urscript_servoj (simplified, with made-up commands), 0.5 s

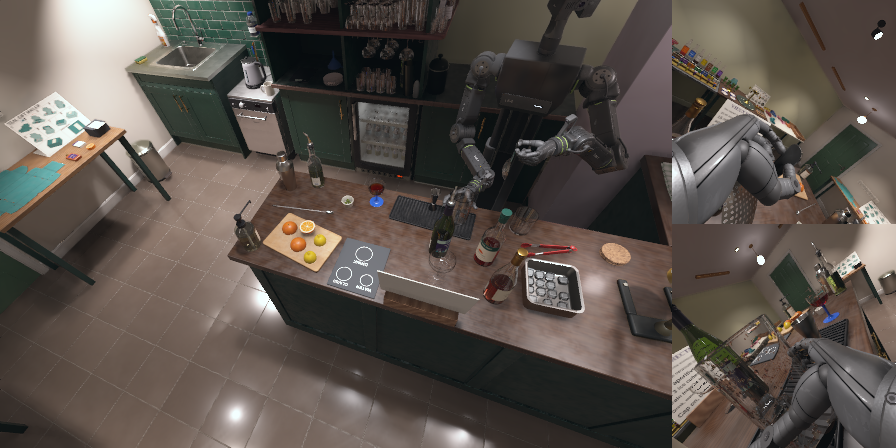R joints 13 4 -42 81 -71 -63 171, 584 -77 78, 95 25 -17, 26 -97 2, 81, tips 13 -23 96, 18 104 95, 3 102 98, -11 102 95, -23 97 79. L joints 51 29 -32 104 58 -41 88, 606 30 442, 13 -99 -5, -99 -13 0, 8, tips 15 -24 91, 15 -53 91, 5 -37 57, -8 -35 51, -18 -34 46. Torso joints 925. Base. Camera 1559 23 1141, -48 -39 -79, -52 85 -10
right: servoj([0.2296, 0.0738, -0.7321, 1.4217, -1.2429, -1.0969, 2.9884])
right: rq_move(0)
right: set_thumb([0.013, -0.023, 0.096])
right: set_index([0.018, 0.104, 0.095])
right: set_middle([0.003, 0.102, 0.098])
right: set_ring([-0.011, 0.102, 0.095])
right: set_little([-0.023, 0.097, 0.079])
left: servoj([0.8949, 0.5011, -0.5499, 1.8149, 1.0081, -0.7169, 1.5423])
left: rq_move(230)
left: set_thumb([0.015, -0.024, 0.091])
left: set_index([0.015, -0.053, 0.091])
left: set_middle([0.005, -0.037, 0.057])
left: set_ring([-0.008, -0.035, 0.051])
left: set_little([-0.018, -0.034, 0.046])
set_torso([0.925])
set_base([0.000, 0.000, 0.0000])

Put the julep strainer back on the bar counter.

right: servoj([0.0506, 0.1814, -0.7286, 1.7883, -1.2146, -1.1500, 2.8214])
right: set_thumb([0.013, -0.024, 0.096])
right: set_index([0.017, 0.102, 0.096])
right: set_little([-0.024, 0.098, 0.076])
left: servoj([0.8952, 0.5010, -0.5501, 1.8139, 1.0086, -0.7165, 1.5415])
left: rq_move(255)
left: set_thumb([0.016, -0.027, 0.089])
left: set_index([0.016, -0.049, 0.090])
left: set_middle([0.005, -0.037, 0.056])
left: set_ring([-0.008, -0.034, 0.050])
left: set_little([-0.017, -0.034, 0.045])
set_base([0.000, 0.000, -0.0001])
